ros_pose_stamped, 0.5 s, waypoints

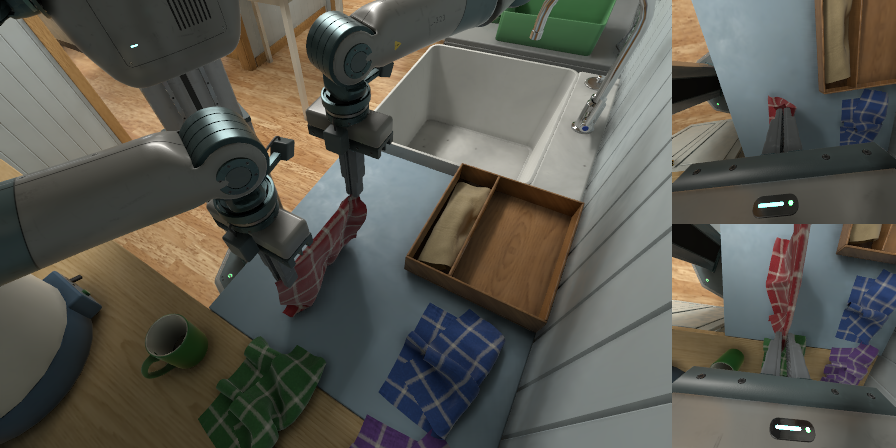R 522 -50 199, -1 0 -100, 92 39 0, 9. L 441 144 199, 0 0 -100, 92 39 0, 2. Base. Camera 802 -78 669, -54 25 -81, 55 83 -11
right_pose: {position: {x: 0.5217, y: -0.0502, z: 0.1986}, orientation: {x: -0.554, y: -0.832, z: 0.000, w: 0.003}}
right_gripper: {position: 0.0093}
left_pose: {position: {x: 0.4406, y: 0.1440, z: 0.1991}, orientation: {x: -0.554, y: -0.833, z: 0.000, w: 0.002}}
left_gripper: {position: 0.0019}
base: {forward: 0.0000, left: 0.0000, turn_left: 0.000}

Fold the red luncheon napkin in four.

right_pose: {position: {x: 0.5371, y: -0.0443, z: 0.1796}, orientation: {x: -0.554, y: -0.832, z: -0.001, w: 0.002}}
right_gripper: {position: 0.0064}
left_pose: {position: {x: 0.4559, y: 0.1507, z: 0.1799}, orientation: {x: -0.554, y: -0.833, z: -0.002, w: 0.001}}
left_gripper: {position: 0.0046}
